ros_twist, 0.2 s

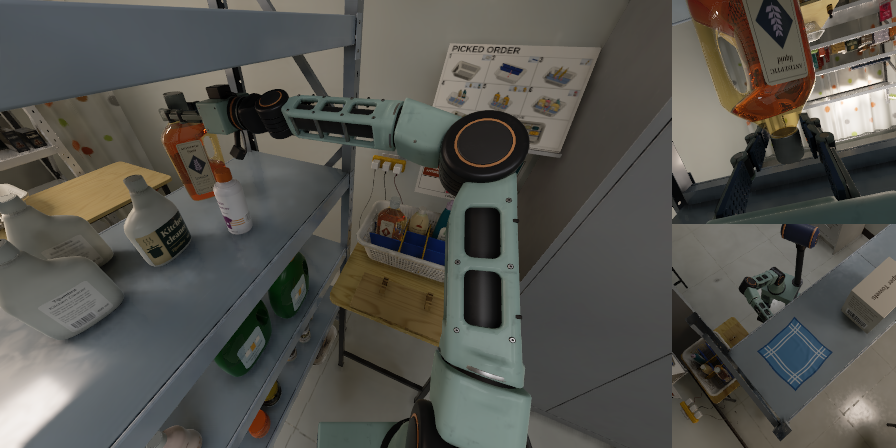R 605 500 1375, 41 91 -9, -91 41 0, 49. Base. Head 0 40. Camera 5 135 1537, 76 0 -65, 0 -100 0

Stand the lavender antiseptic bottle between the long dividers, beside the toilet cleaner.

twist: {linear: {x: 0.002, y: -0.004, z: 0.000}, angular: {x: -0.04, y: 0.00, z: 0.00}}
gripper: {position: 0.010}
cmd_vel: {linear: {x: 0.000, y: 0.000}, angular: {z: 0.00}}
head: {pan: 0.00, tilt: 0.00}
